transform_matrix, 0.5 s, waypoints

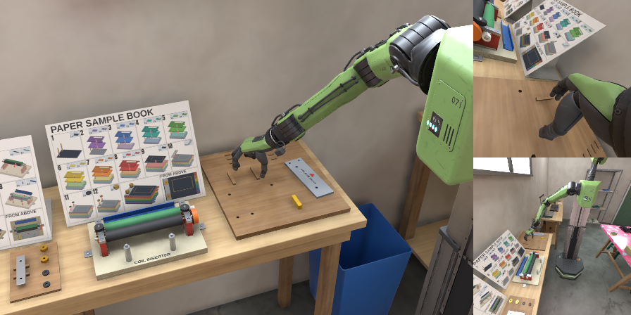R 278 -606 65, 7 -9 -99, 75 -65 11, 71, tips 15 4 124, 23 90 126, 7 90 125, -10 40 66. Base. Camera 704 635 1052, -24 -78 -58, -95 30 -1
matrix: 0.655 0.752 0.070 0.278 0.755 -0.650 -0.089 -0.606 -0.022 0.111 -0.994 0.065; gripper: 0.071; thumb: 0.015 0.004 0.124; index: 0.023 0.090 0.126; middle: 0.007 0.090 0.125; ring: -0.010 0.040 0.066
base: 0.000 0.000 0.000

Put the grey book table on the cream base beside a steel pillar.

matrix: 0.106 0.993 0.046 0.183 0.989 -0.110 0.100 -0.590 0.104 0.035 -0.994 0.086; middle: 0.006 0.090 0.125; ring: -0.010 0.041 0.066
